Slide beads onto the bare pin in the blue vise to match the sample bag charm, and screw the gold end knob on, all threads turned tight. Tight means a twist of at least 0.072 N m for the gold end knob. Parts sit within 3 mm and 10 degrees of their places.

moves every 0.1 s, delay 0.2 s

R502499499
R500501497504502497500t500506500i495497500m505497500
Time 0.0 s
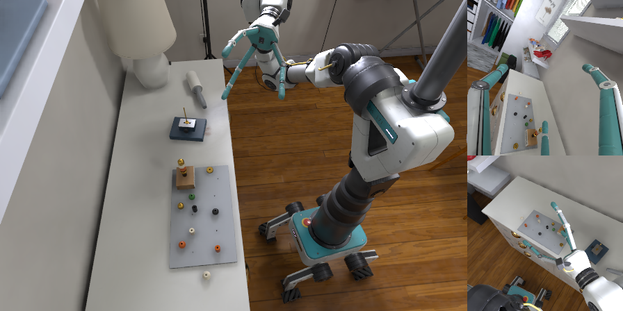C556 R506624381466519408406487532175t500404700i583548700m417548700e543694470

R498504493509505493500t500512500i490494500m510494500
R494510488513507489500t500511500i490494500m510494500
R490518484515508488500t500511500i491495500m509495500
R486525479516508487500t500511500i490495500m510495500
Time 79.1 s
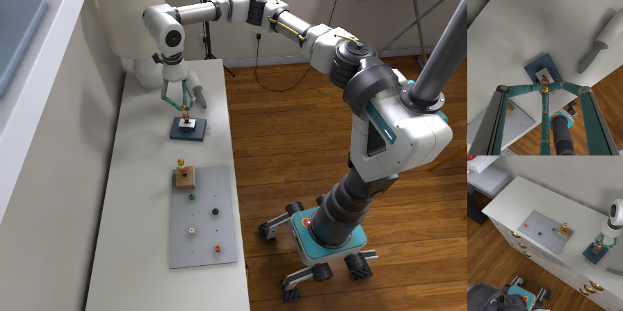C556 R454690425500600500595500531013t500487699i511507699m490507699e521633482

R502498500501565500500
R502498500501554500500
R502498499500541500500t500522491i474485487m527480486
R502498500500532500500
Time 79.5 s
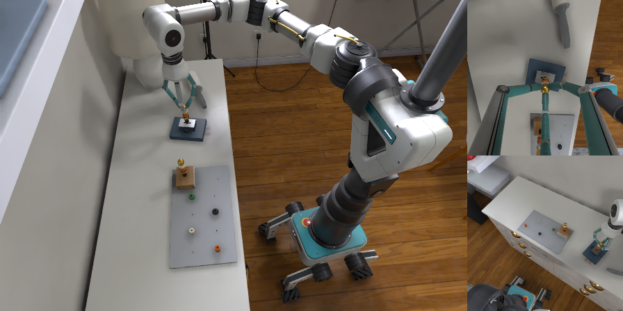C556 R454691425500600500588500453013t500487699i511507699m489507699e521632482

R502498500500529500500
R502498500500529500500
R502497500500529500500
R502497500500528500500
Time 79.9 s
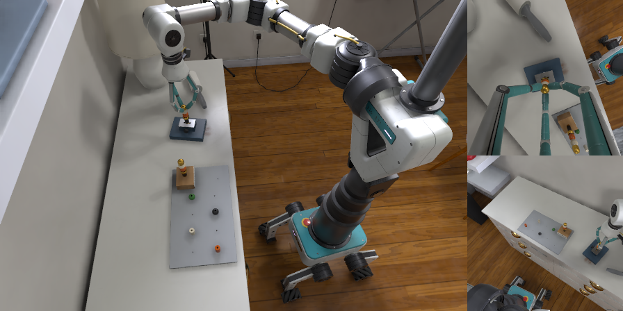C556 R454691425500600500558500419013t500487699i511506699m489507699e521633482

R502498499501527500500i473485487m526479486
R502498499501522500500
R502498499501516500500
R502498500500511500500
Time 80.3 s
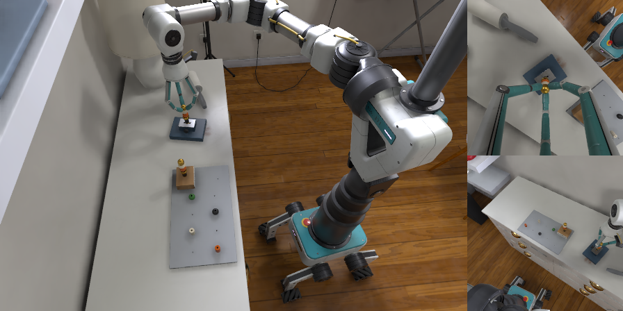C556 R454691425500600500527500404013t500487699i511506699m490507699e521633482

R502497500500510500500
R502497500500509500500m525478486
R502498500500509500500
R502498500500509500500
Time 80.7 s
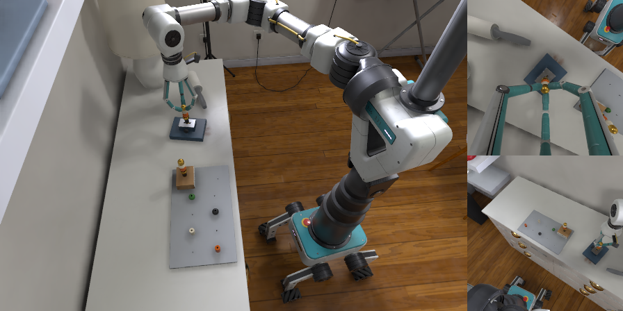C556 R454691425500600500510500401013t500487699i511506699m490507699e521633482

R503497500500510500500
R502497499500510500500m525477485
R502498499500509500500
R502498499500509500500
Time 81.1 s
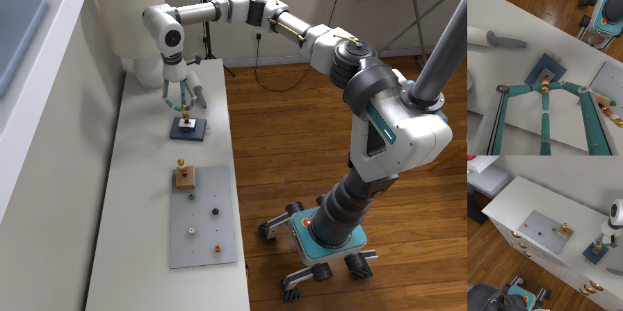C556 R454691425500600500499500400013t500487699i511506699m490507699e521633482

R503497499500509500500e501497501
R503497499500509500500i471486486m527486487
R502497499501509500500m528490488
R502497499500509500500i472483487m529491488
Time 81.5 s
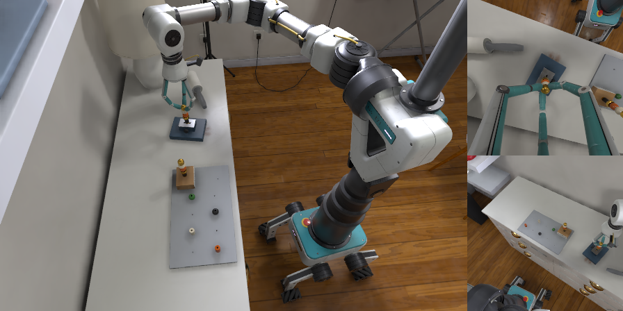C556 R454691425500600500487500401013t500488698i511507699m487499698e521633482

R502497498500509500500
R503497498500510500500
R503497498500510500500i471483486m529490487
R503497498500509500500
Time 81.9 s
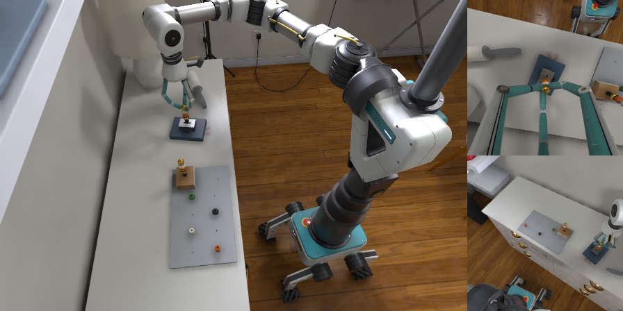C556 R454691426500600500476500403012t500489698i512507699m488501698e521632482

R503497498500509500500m530490487
R503497498500509500500
R503497497500509500500
R503497497500509500500i469486485m529490487
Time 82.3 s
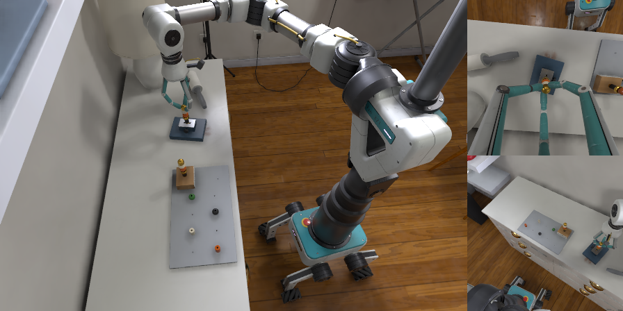C556 R454691426500600500465500406012t500489698i514505699m489503698e521632482

R503497497500510500500
R504497497500515500500
R504497497500520500500t500519493i467488485
R504497496500516500500
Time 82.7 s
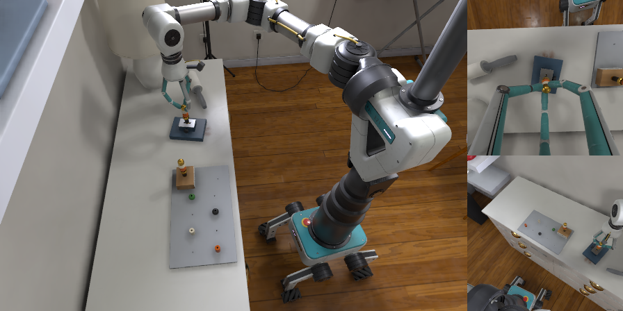C556 R454691426500600500454500411012t500489698i515505699m490505698e521633482

R504497496500509500500i465490485m527486487
hold
Ri464491484m526484487
hold
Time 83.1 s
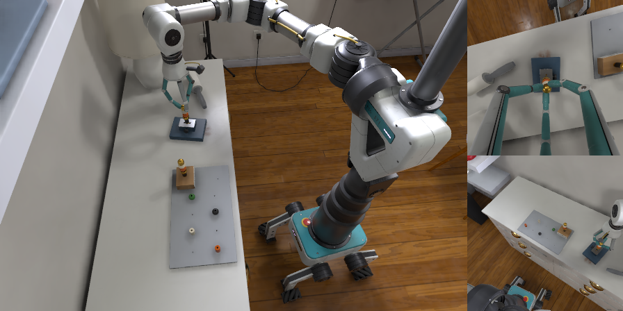C556 R454691426500600500438500422012t500490698i516504699m491507698e521633482

R502498499500500500500i464492484
hold
Ri463493484
hold
R502498499t501516494i461494484
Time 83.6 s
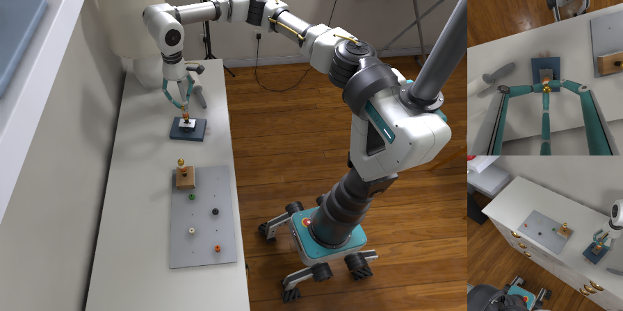C556 R454691426500600500437500422012t500491698i516505699m491507698e521633482

hold
hold
hold
hold
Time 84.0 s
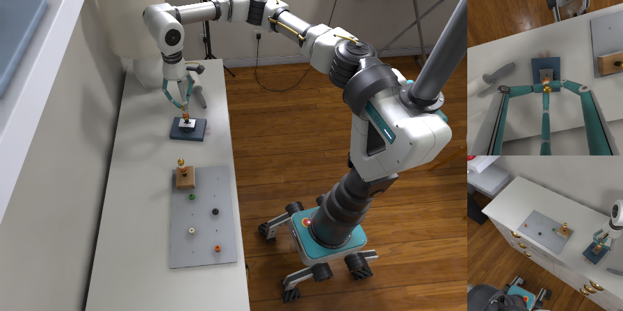C556 R454691427500600500437500422012t500491698i516506699m491507699e522633482

Rt501515494i460494483m526483487
hold
hold
hold
R502498497500497500500t501508497i479494492m515491493
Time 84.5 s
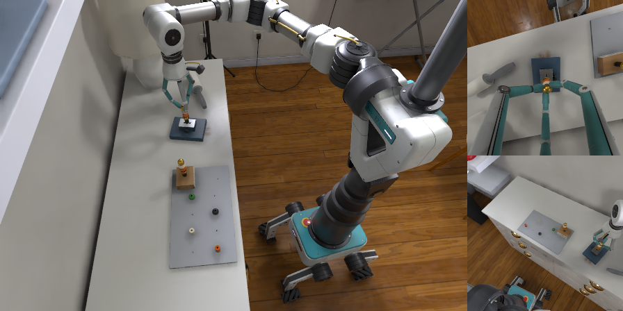C556 R454691426500600500437500422012t500491698i515507699m491507699e522633482

R502498495500491500500t500501500i498499500m502499500
R502498495500472500500t500499500i501500500m500501500
R503498496500453500500t500499500i501501500m499501500
R503498497500439500500t500499499i502502500m500502499
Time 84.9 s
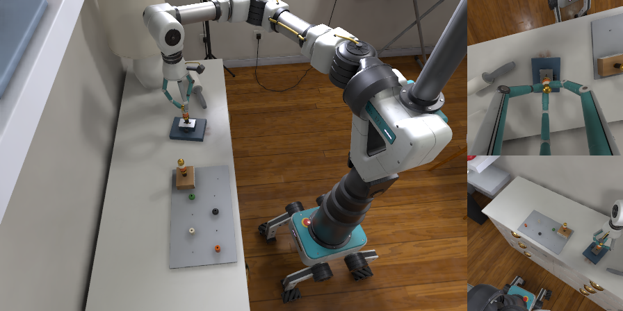C556 R454691426500600500441500420014t500489698i515506699m490507699e521633482

R502498498500434501500t500499499i503502500m500502499
R502498498500432501500t500498499m500503499
R501498499500432500500i500501500e501499501
R501499499500432500500i499500500
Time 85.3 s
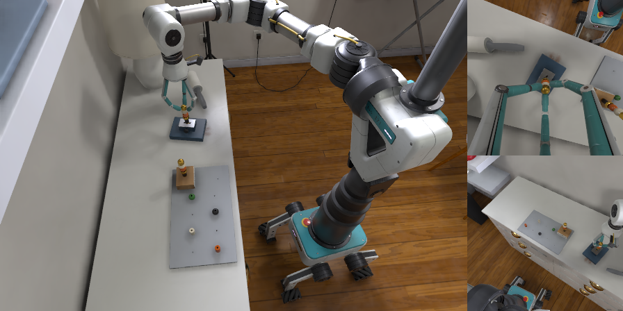C556 R454690426500600500501500400020t500486698i518508700m486509699e521633482

R501499499500433500500m500499500
R502499499500433500500
R502498499500437500500
R501499499500455500500t500501500
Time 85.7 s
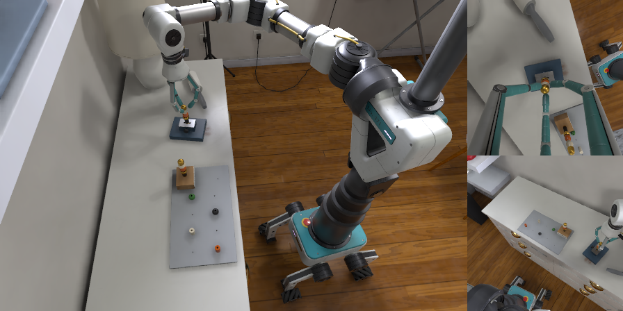C556 R454690425500600500574500433022t500484697i518509700m486510698e521633482

R501499499
Rt500502500
hold
hold
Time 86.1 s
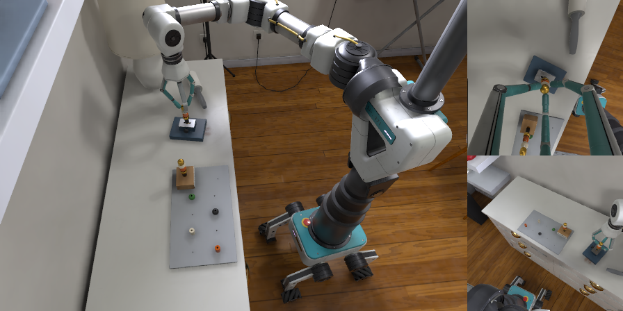C556 R454691425501600500599499485022t500484698i518509700m486509698e521634482

R501498499500502501500t500496502i497500500m500499501
R501498499500504501500i495499500m502498501
R501498499500507500500i495498500
R501499499500510500500t500499500i496498500m504497500
